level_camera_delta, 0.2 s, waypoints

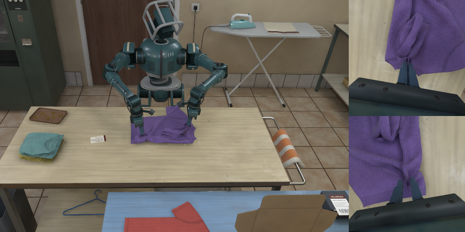R -148 1139 1392, 18 98 2, 11 0 -99, 20. L 116 1100 1424, -17 99 -1, -3 0 100, 2. Base. Camera 2050, 2 59 81, 100 -3 0

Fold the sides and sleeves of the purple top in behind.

R483498491500504500500 L500500500500500500501 B500500500
